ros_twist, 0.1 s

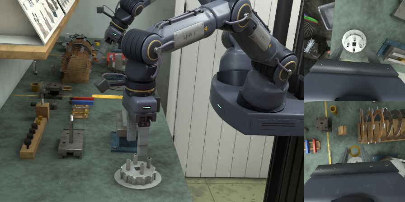R 612 -129 122, 51 0 -86, -1 -100 0, 37. L 518 592 92, 0 0 -100, 21 -98 0, 74. Base. Camera 602 1489 507, -12 -94 -33, -99 10 7

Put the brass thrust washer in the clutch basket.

right_twist: {linear: {x: -0.110, y: -0.206, z: 0.000}, angular: {x: 0.00, y: 0.00, z: 0.00}}
right_gripper: {position: 0.000}
left_twist: {linear: {x: 0.000, y: 0.000, z: 0.000}, angular: {x: 0.00, y: 0.00, z: 0.00}}
left_gripper: {position: 0.074}
cmd_vel: {linear: {x: 0.000, y: 0.000}, angular: {z: 0.00}}
